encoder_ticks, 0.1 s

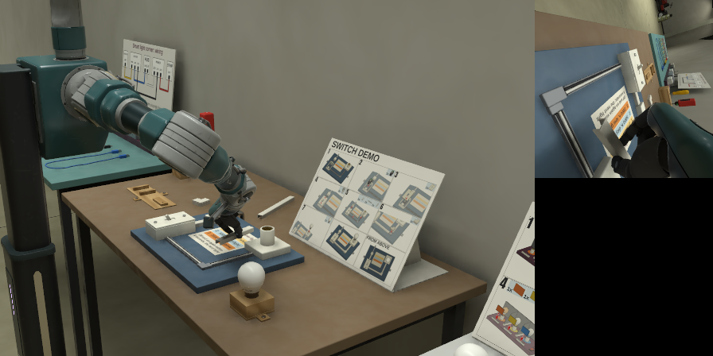R joints 44 85 -83 123 111 -23 -108, 366 -200 64, 51 13 -85, -24 97 0, 5, tips 14 33 124, 15 63 125, 7 45 63, -10 43 56, -22 42 51. Torso joints 776. Base. Camera -370 -1495 688, 52 80 -31, 84 -55 -1
2549,3013,1102,3449,3307,1782,819,5,14,33,124,15,63,125,7,45,63,-10,43,56,-22,42,51,776,0,0,2048

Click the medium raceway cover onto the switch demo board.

2503,3046,1053,3482,3119,1925,1017,0,16,42,122,17,54,122,7,45,63,-10,43,56,-21,41,51,776,0,0,2048
